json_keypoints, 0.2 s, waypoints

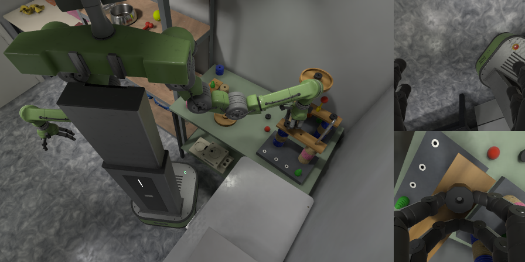R 165 -710 960, 0 1 -100, 100 2 0, 27, tips 18 -21 146, 18 22 146, -18 4 140, -18 -5 140. L 10 507 842, 0 0 -100, 51 -86 0, 126, tips 18 74 147, 18 -74 147, -18 -74 147, -18 74 147. Base. Camera -546 -357 1942, 53 9 -84, 12 -99 -3
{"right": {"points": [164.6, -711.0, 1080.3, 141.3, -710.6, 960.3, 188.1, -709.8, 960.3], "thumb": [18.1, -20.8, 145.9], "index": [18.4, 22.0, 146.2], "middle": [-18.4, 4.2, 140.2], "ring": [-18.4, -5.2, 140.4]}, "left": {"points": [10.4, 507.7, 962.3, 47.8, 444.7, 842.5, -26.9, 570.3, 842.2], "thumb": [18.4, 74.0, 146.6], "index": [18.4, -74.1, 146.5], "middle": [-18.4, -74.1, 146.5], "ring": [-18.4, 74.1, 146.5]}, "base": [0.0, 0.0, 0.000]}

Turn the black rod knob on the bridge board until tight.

{"right": {"points": [159.9, -709.3, 1080.6, 144.5, -703.4, 960.6, 174.3, -714.9, 960.5], "thumb": [18.3, 16.2, 125.1], "index": [18.4, -29.3, 112.4], "middle": [-18.4, -26.2, 118.5], "ring": [-18.4, 25.6, 118.8]}, "left": {"points": [11.0, 507.3, 962.5, 48.3, 444.4, 842.5, -26.4, 570.0, 842.4]}, "base": [0.1, 0.0, 0.000]}
